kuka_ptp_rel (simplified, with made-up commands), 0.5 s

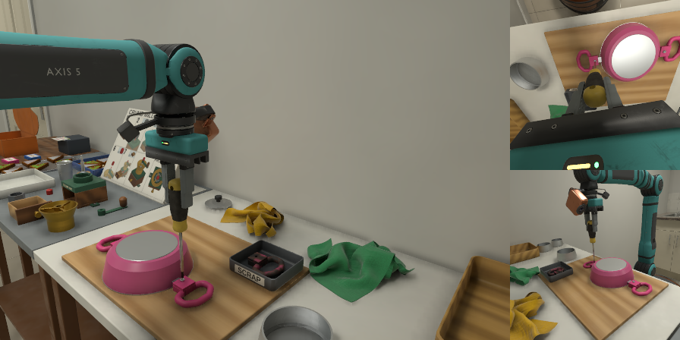R joints -18 -7 97 0 90 -1, 557 162 205, 0 0 -100, -32 95 0, 31. Camera 308 -393 440, 58 76 -29, 80 -60 2

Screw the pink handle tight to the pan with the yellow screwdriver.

PTP_REL {A1 -0.06, A2 -0.08, A3 0.07, A4 -0.08, A5 -0.15, A6 -58.77}
GRIP(21.6)
